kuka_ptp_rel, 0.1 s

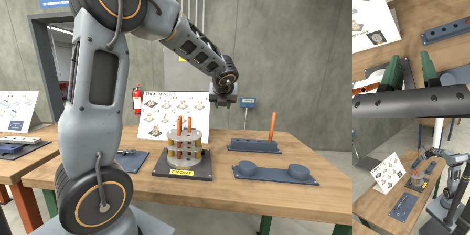R joints 20 6 109 51 32 111, 562 -102 264, 73 16 -66, 22 -98 0, 32. Torso joints 484. Base. Camera -77 -261 392, 83 49 -28, 50 -86 -1

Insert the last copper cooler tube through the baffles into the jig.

PTP_REL {A1 1.10, A2 3.38, A3 -3.63, A4 1.55, A5 -0.69, A6 -0.49}
